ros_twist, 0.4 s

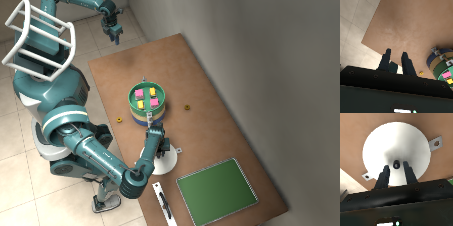R 362 -279 41, 0 0 -100, 96 -29 0, 34. L 364 326 227, 0 0 -100, 41 -91 0, 28. Base. Camera 184 -908 1435, 19 50 -85, 93 -38 -1

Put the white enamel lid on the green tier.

right_twist: {linear: {x: 0.000, y: -0.001, z: -0.039}, angular: {x: 0.00, y: 0.00, z: 0.00}}
right_gripper: {position: 0.034}
left_twist: {linear: {x: 0.000, y: 0.000, z: 0.000}, angular: {x: 0.00, y: 0.00, z: 0.00}}
left_gripper: {position: 0.028}
cmd_vel: {linear: {x: 0.000, y: 0.000}, angular: {z: 0.000}}
